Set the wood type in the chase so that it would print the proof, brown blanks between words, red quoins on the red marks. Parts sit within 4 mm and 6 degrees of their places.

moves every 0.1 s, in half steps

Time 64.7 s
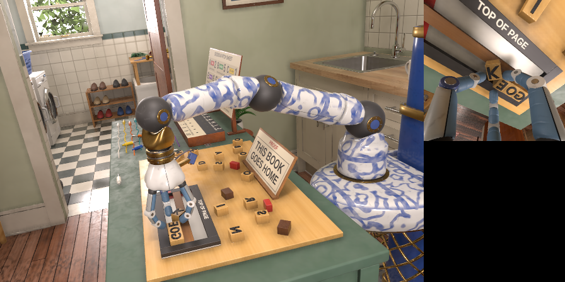C520 R464610419499600501532502405037t500474645i524512646m475513646e522557467

R490468494t500499502i500502501m501501501
R488468496500506500500t500500501i496500499m504499499
R490472498498516500500t500499501i499501500m501501500
R494484504496536498500i500501500
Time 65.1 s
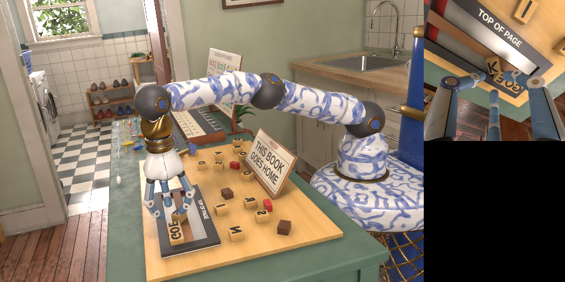C520 R464603419499600501527501404036t500473646i522513646m477513646e524555466

R500494512496558498500m499501501e514440568
R502500518494574498500
R506500518494580500500
R506500516494572500500
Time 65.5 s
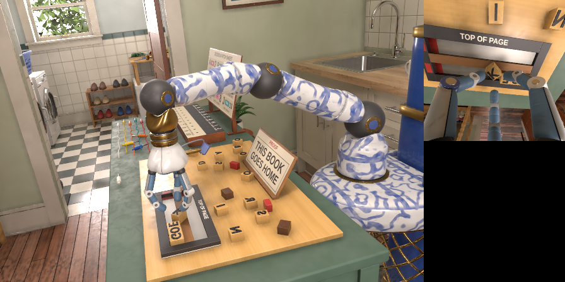C520 R467603423499600498476498403039t500473646i523514646m476514647e524549475

R504500512494558500500
R498500506496538500500
R496500500498520498500
R494500498
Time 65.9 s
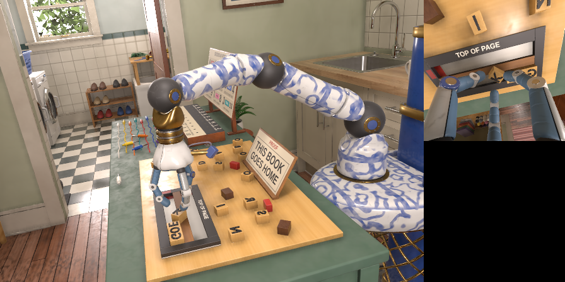C520 R469603425498600496447495415039t500473646i523514646m476514647e526545479

hold
hold
hold
hold
R494502498
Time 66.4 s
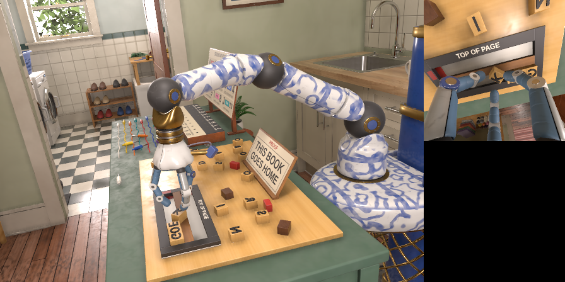C520 R469603426498600496447496416039t500473646i523514646m476514647e526545479

R496506500500498502500
R496510502
R496516500498498500500
R494522500
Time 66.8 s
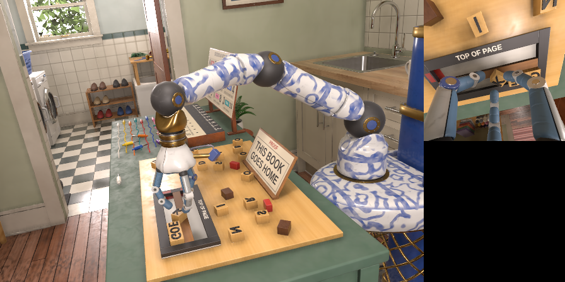C520 R470606426497600496448495415039t500473646i523514646m476514647e526544481

R492524498
R492518496
R492512496t500502501i499499501m503498500
R492508498t500508501i494496501m508496500
